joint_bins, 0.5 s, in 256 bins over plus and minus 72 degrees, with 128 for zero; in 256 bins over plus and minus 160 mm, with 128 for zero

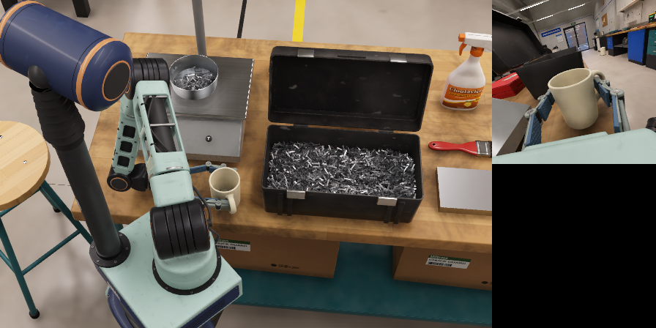R joints -64 74 19 111 -66 100 11, 279 180 859, 71 -69 -10, -70 -72 0, 88. Torso joints 377. Camera -271 -617 2282, 36 47 -81, 78 -63 -2

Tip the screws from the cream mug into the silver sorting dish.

113 121 125 123 142 128 120 163 128
